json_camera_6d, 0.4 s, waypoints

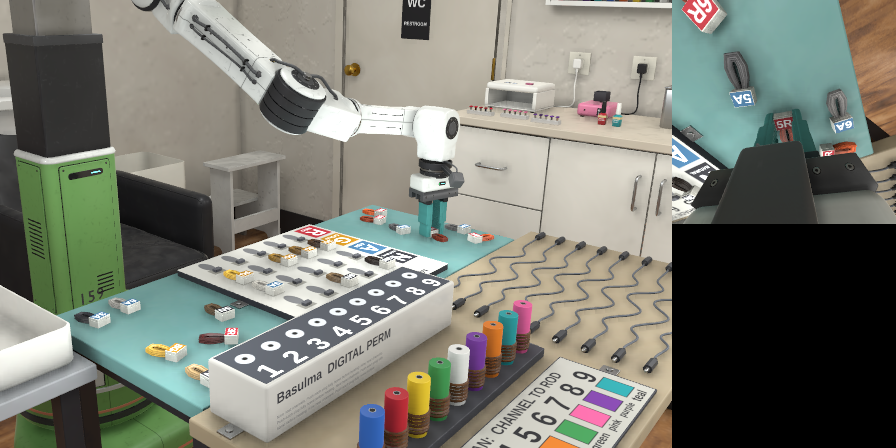R 205 11 1514, -2 95 32, 85 -16 51, 24. Base. Camera 494, 2 -95 -31
{"arm": {"position": [0.205, 0.011, 1.514], "rotation": [-0.531, -0.275, 0.801, 0.847, -0.155, 0.508], "gripper": 0.024}, "base": [0.000, 0.000, 0.000]}

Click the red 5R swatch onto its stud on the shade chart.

{"arm": {"position": [0.191, -0.026, 1.495], "rotation": [-0.445, -0.288, 0.848, 0.895, -0.128, 0.426], "gripper": 0.000}, "base": [0.000, 0.000, 0.000]}
